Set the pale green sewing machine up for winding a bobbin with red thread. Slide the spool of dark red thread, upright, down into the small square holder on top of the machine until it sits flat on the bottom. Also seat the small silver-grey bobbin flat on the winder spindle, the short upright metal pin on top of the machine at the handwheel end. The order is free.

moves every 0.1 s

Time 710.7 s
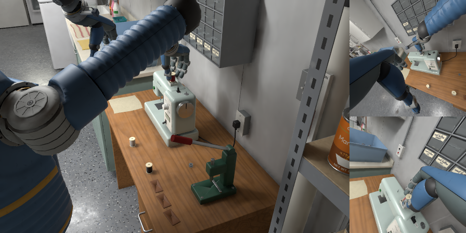C532 R499666606495598519548486586020t526551698i537596700m507597700r478591693e505557465 L433622546500600500461500408154t526517696i537333698m507332700r478331694e319505512

hold
R499499499
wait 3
R498499498
R498500498
R498501498
R498502498
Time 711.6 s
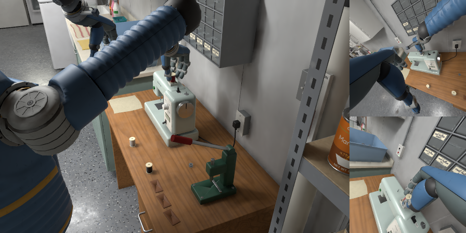C532 R499667606495598519548486586020t526551698i537596700m507597700r478591693e505558465 L433622546500600500461500408154t526517696i537333698m507332700r478331694e319505512

hold
hold
hold
R498498499
R498497499
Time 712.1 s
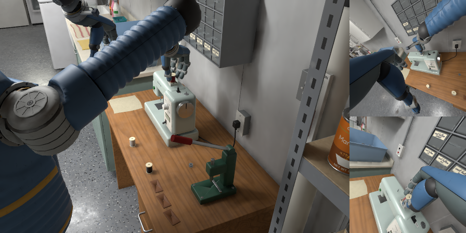C532 R499667606494598519548486586020t526551698i537595700m507597700r478591693e505558465 L433622546500600500461500408154t526517696i537333698m507332700r478331694e319505512

R498495499
hold
hold
R498497498
hold
hold
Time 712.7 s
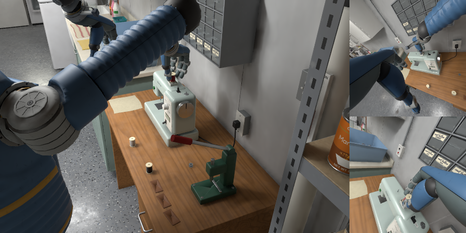C532 R499666606495598519548486586020t526551698i537595700m507597700r478591693e505557465 L433622546500600500461500408154t526517696i537333698m507332700r478331694e318505512

R499498498
R499498497
hold
R498499497
hold
R498499498
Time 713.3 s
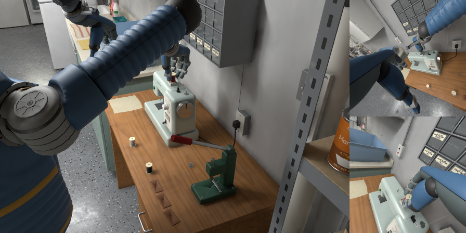C532 R499666605495598519548486586020t526551698i537595700m507597700r478591693e506557464 L433622546500600500461500408154t526517696i537333698m507332700r478331694e319505512

hold
hold
R498499498
R498500498
R498501498
R498502499
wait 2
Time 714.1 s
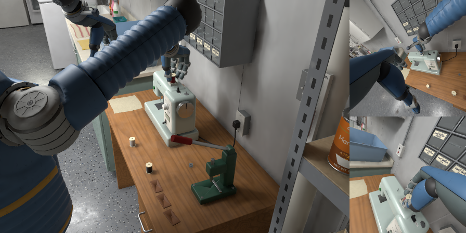C532 R499667605495598519548486586020t526551698i537595700m507597700r478591693e506557465 L433622546500600500461500408154t526517696i537333698m507332700r478331694e319505512

hold
hold
R498501498
R499504498
R498507498t501510497
R498506499
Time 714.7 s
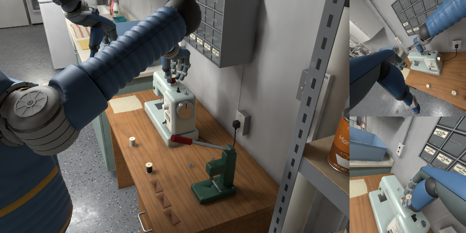C532 R499669605495598519548486586020t527551698i537595700m507597700r478591693e506558465 L433622546500600500461500408154t526517696i537333698m507332700r478331694e319505512

R498503499
hold
R498500498
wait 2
Rt501507498i500496499
Rt500502500i500499500m500499500
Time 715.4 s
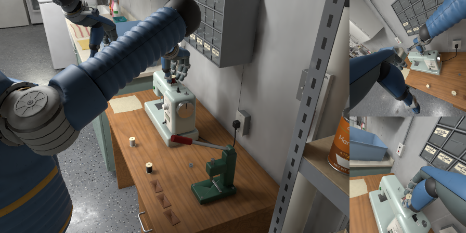C532 R499670605495598519548486586020t527551698i537596700m507598700r478591693e505559465 L433622546500600500461500408154t526517696i537333698m507332700r478331694e319505512

Rt500499500i500501500m500501500r500501500
Rt500498500i500502500m500502500r500503500
Rt500497500i500503500m500503500r500504500
Rt500496500i500504500m500504500r500505500
Rt500495500i500507500m500507500r500513500
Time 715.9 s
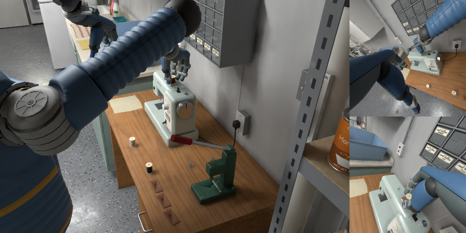C532 R499670605495598519548486586027t527548698i538600700m507601700r478595693e506559465 L433622546500600500461500408154t526517696i537333698m507332700r478331694e319505512

Rm500505500
hold
Rt500499500i499501500
R498497499t500497500i499503500m500502500r500503500
R498489499t500495500i500505500m500505499r500505500
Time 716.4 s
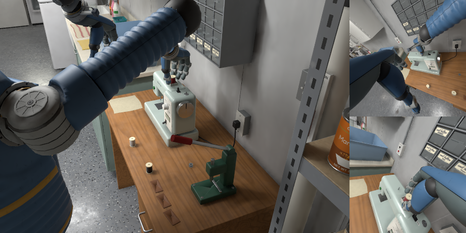C532 R499670605495598519548486586039t527543698i537607700m507607700r478608693e506559465 L433622546500600500461500408154t526517696i537333698m507332700r478331694e319505512

R498480498t500497500i500503500m500503499r500503500e499499501
R498470494t500490500i500509500m500509500r500509500e502494496
R498468486m500508500r500508500
R499475471
R499485456
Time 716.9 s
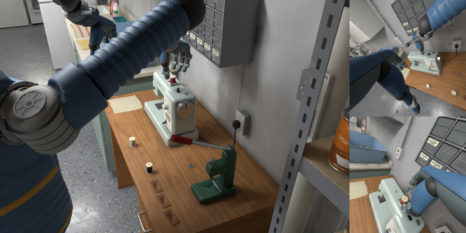C532 R499659600495598520548485586060t526532698i537617700m507618699r478618694e508553460 L433622546500600500461500408154t526517696i537333698m507332700r478331694e319505512

R498493443
R499495438e525491461
R498496440e523494462
R498497446e519497467
R498499458
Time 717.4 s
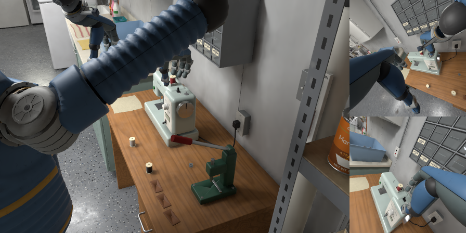C532 R499656576496597522549483586060t526532698i537617700m507618699r478618693e519547440 L433622546500600500461500408154t526517696i537333698m507332700r478331694e318505512

R498499470
R499501483
hold
hold
R498499499
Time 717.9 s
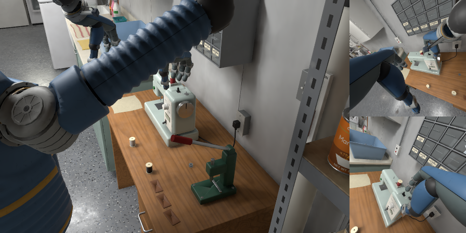C532 R498657570495598519548486586060t526532698i537617700m507618699r478618693e522546434 L433622547500600500461500408154t526517696i537333698m507332700r478331694e318505512

hold
hold
hold
Rt500499500i500503500m500499500
Rt500488502i498515502m501487494r500492497
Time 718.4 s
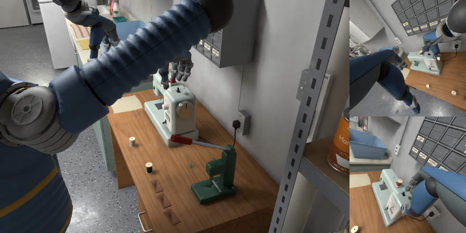C532 R498657570495598519548486586062t526531698i537620700m507617699r478618693e521546435 L433622546500600500461500408154t526517696i537333698m507332700r478331694e319505512

Rt500471502i495527502m502466468r500470480
Rt501464500i492539498m503456439r502452450
Rt500466497i492533495m502471434r503460429
Rt500478496m502491460r503480445
Rm501499485
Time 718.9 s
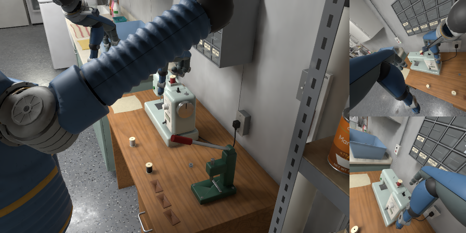C532 R498657570495598519548486586109t526484697i527666698m510571623r481564615e521546435 L433622546500600500461500408154t526517696i537333698m507332700r478331694e319505512

Rm500500496r501499490
Rr500501493
R499500498500501500500t500512502i500486503
R500504495499506500500t500518502i500480503
R502510491498511500500t500516501i500483501
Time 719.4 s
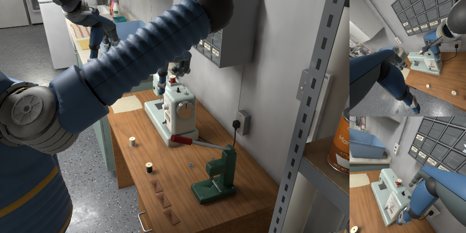C532 R499658569495598518552487585087t527497698i527650700m510570620r482564607e521546435 L433622546500600500461500408154t526517696i537333698m507332700r478331694e319505512

R503518486497516500500t500510500i500490500
R505525482496519500500t500511500i500490500
R506529480496521500500t500512500i500489500
R507529481496522500500t500511500i500490500
R507530481495522500500t500510500i500490500
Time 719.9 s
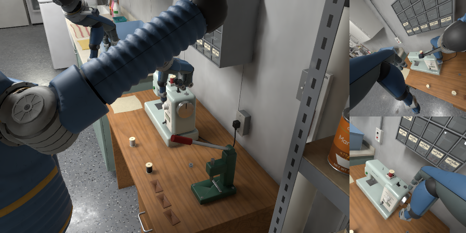C532 R502669562499599515575491566062t527514698i527633700m510570620r482564607e519548441 L433622546500600500461500408154t526517696i537333698m507332700r478331694e319505512

R507530481495521500500t500509500i500489499
R507530481495521500500t500509500i501489494
R508530481495521500500t500509496i502488485e490519528
R508531480495520500500t501509491i503488481
R509534480495518500500t502509485i503490486
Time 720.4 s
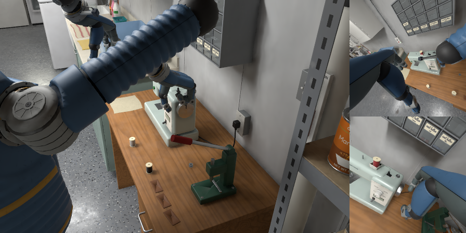C532 R507683553501600508592496539035t528530692i530612681m510570620r482564607e515553451 L433622546500600500461500408154t526517696i537333698m507332700r478331694e319505512

R509537479496516500500t501505489i502492494
R510538479497514499500t500501497i500498499e497527519
R510539478498511499500t500506494i500497500
R510539477498508499500t501506497i500499500m500500499
R511539477498507500500t501503499i501496499m500500497r500501497
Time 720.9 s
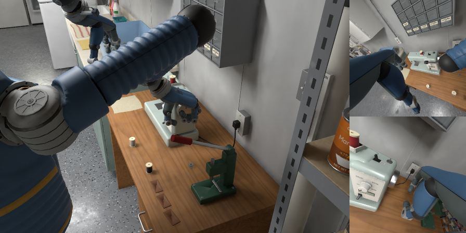C532 R512701544503600504598497522024t529539681i531606679m510570619r482564607e515563457 L433622546500600500461500408154t526517696i537333698m507332700r478331694e319505512

R510538478498507500500t501500497i500499500m501500500r500501500
R510538478498507500500t501503495m500500501r500500501e503530507
R510538478499507500500
R511538478499507500500t500503498
R510535480499508500500t500504500
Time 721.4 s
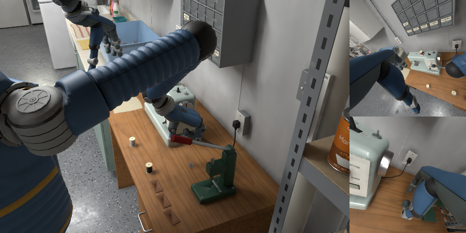C532 R517719534502600502599498511020t530542676i531605679m510570619r482565607e516574459 L433622546500600500461500408154t526517696i537333698m507332700r478331694e318505512

R507527485499508500500
R503518489499507499500
R502511493499505499500
R500508495
R501507496e500512502
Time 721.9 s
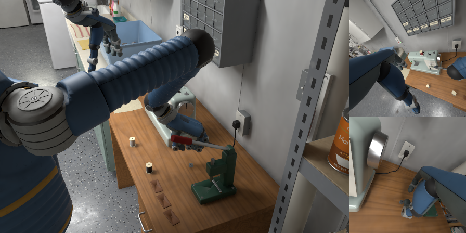C532 R519727530502600500600498502017t530545676i531605679m510570619r482565607e516580461 L433622546500600500461500408154t526517696i537333698m507332700r478331694e318505512

R501507496
R501507496
R500507496
R500507496
R500508496
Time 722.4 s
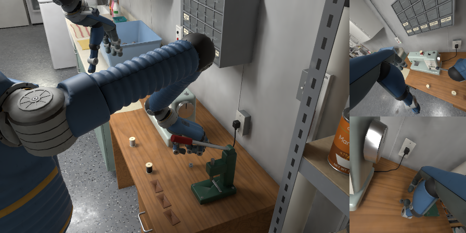C532 R520731529502600500600498503017t530545676i531605679m510570619r482565607e516583461 L433622546500600500461500408154t526517696i537333698m507332700r478331694e318506512

R500508497
R500508498
R500507498
R499507498
R499507498
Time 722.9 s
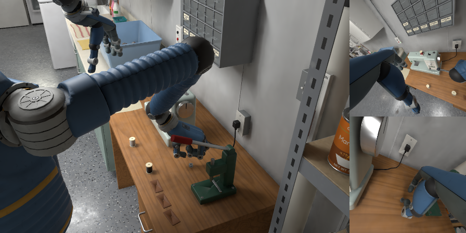C532 R520735528502600500600498503017t530545676i531605679m510570619r482565607e516586462 L433622546500600500461500408154t526517696i537333698m507332700r478331694e318506512

R499508498
R499508498
R499508498
R499507499e500513501
R499507499e499512502
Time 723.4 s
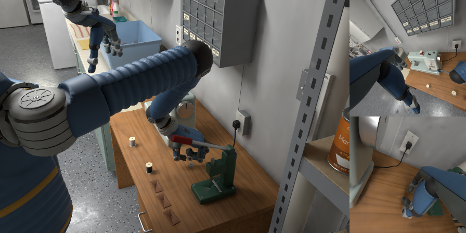C532 R520740528502600500600498503017t530545676i531605679m510570619r482565607e515589463 L433622546500600500461500408154t526517696i537333698m507332700r478331694e318506512

R499508499e499514502
R499507499e496510505
R499504499e498507502
hold
hold
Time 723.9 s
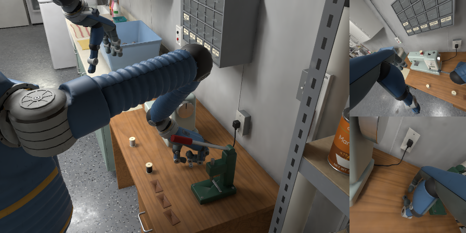C532 R520743527502600500600498503017t530545676i531605679m510570619r482565607e515591464 L433623546500600500461500408154t526517696i537333698m507332700r478331694e318506512

hold
hold
hold
hold
R499498501
hold
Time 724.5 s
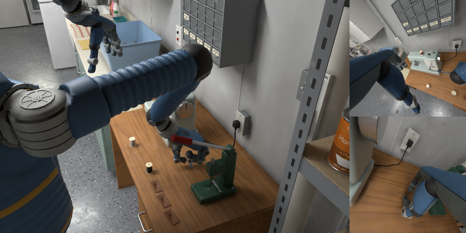C532 R520742528502600500600498503017t530545676i531605679m510570619r482565607e515591463 L433622546500600500461500408154t526517696i537333698m507332700r478331694e318506512

hold
hold
R501505498500499500500
R504512498
R504516498
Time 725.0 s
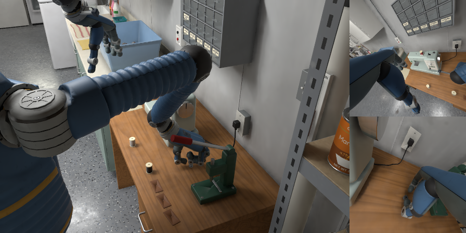C532 R521745528502600500600498503017t530545676i531605679m510570619r482565607e515593464 L433622546500600500461500408154t526517696i537333698m507332700r478331694e318506512

R501515499
R499510499501500500500
R498507499
R499504499
hold
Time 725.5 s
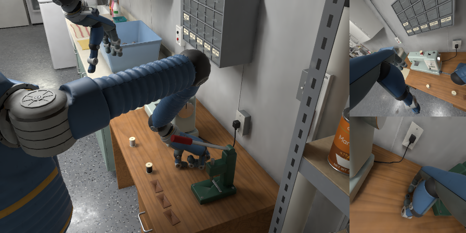C532 R522749528502600500600498503017t530545676i531605678m510570619r482565607e514596465 L433622546500600500461500408154t526517696i537333698m507332700r478331694e318506512

hold
Rt499500499
Rt499504500i500496501
R498501499
Rt500504500i500496501
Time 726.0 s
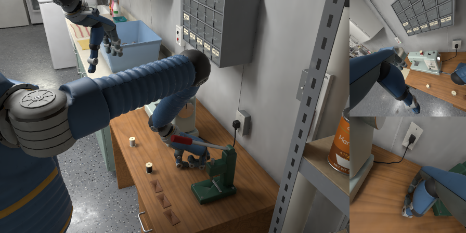C532 R522749528503600501600497503013t529548676i531602678m510570619r482565607e514596465 L433622546500600500461500408154t526517696i537333698m507332700r478331694e318506512

Rt500503500i500495501
hold
Rt500502500i500495500
Rt500503500i500495500
Rt500503500i500495500
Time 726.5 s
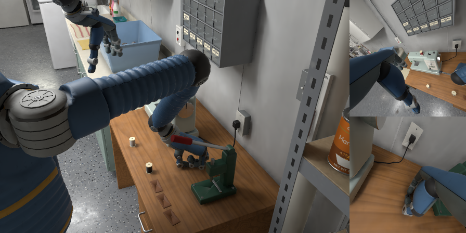C532 R522749528503600501600497503006t529552676i532596678m510570619r482565607e514596465 L433622546500600500461500408154t526517696i537333698m507332700r478331694e318506512

Rt500504500i500496501
Rt500504500i500496501
Rt501500499i500499500
Rt501501498i500498499m500500498r500500497
Rt501504498i501496498m500499495r500500495
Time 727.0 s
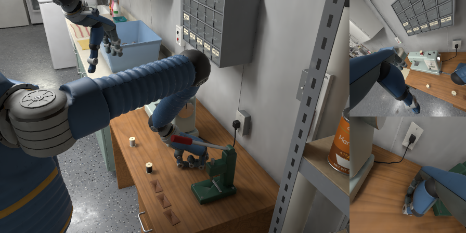C532 R522749528502600501600498503003t529553676i533594678m510570618r482565605e514596465 L433622546500600500461500408154t526517696i537333698m507332700r478331694e318506512

Rt501505498i501496498m500499495r500500495
Rt501506499i501495499m500500495r500500495
Rm500500495r500500495
Rm500500495r500501495
Rm500500495r500501496
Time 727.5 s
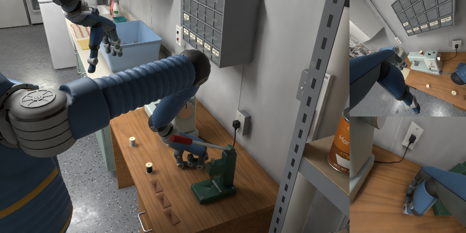C532 R522749528502600501600498503001t530554676i533593678m511570609r482565596e514596465 L433622546500600500461500408154t526517696i537333698m507332700r478331694e318506512

Rm501500495r500501496
Rm501500495r500501496
Rm500501496r500501496
hold
R498499499t500504498m500502498r500502498
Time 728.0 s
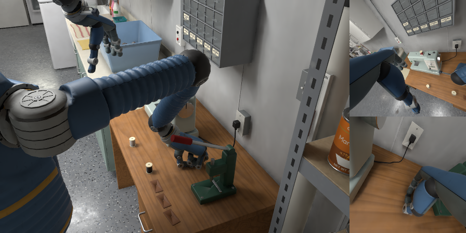C532 R522749528502600501600498503002t530554676i533593678m511571603r482567591e514596465 L433622546500600500461500408154t526517696i537333698m507332700r478331694e318506512

R498498499i500496499
R498495499t500503499i500497499
R498492498t501503499m500500499
R499489499r500500501
R499489499m500500501
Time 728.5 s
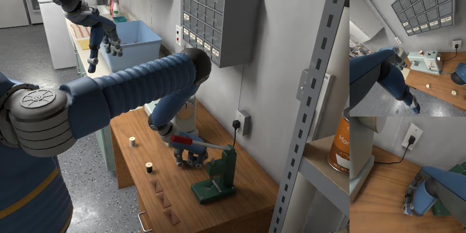C532 R522747528502600501600498504003t529554676i533593678m511572601r482568590e514595464 L433622546500600500461500408154t526517696i537333698m507332700r478331694e318506512

R499491499
R499493499t501502499m500500502r500500501
Rr500499502
Rm500499502
Ri500498499
hold
